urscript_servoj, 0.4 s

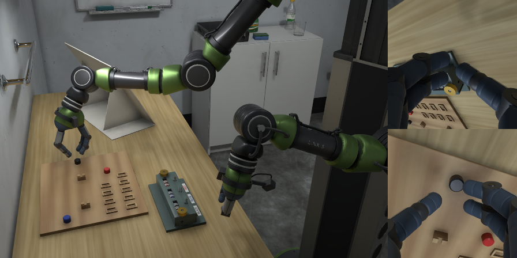R joints 43 30 60 31 -63 127, 560 -605 60, 0 0 -100, -100 -3 0, 21, tips 0 -20 145, 12 19 146, -12 18 146. L joints -36 3 107 -15 -94 -104, 420 -60 114, -15 -39 -91, 75 55 -36, 6, tips 0 12 145, 12 -11 146, -12 -11 147. Torso joints 669. Base. Camera 963 460 710, -57 -67 -47, -77 64 1
servoj([0.7585, 0.5156, 1.0518, 0.5417, -1.0950, 2.2199]) # right
rq_move(212) # right
set_thumb([0.000, -0.020, 0.145]) # right
set_index([0.012, 0.019, 0.146]) # right
set_middle([-0.012, 0.018, 0.146]) # right
servoj([-0.6278, 0.0570, 1.8694, -0.2632, -1.6437, -1.8223]) # left
rq_move(242) # left
set_thumb([0.000, 0.012, 0.145]) # left
set_index([0.012, -0.011, 0.146]) # left
set_middle([-0.012, -0.011, 0.147]) # left
set_torso([0.669])
set_base([0.000, 0.000, 0.0000])

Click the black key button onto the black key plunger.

servoj([0.7624, 0.5289, 0.9429, 0.5639, -1.0158, 2.1593]) # right
rq_move(229) # right
set_thumb([0.000, -0.016, 0.145]) # right
set_index([0.012, 0.015, 0.146]) # right
set_middle([-0.012, 0.014, 0.146]) # right
rq_move(243) # left
set_thumb([0.000, 0.013, 0.145]) # left
set_middle([-0.012, -0.010, 0.146]) # left
set_base([0.000, 0.000, 0.0001])
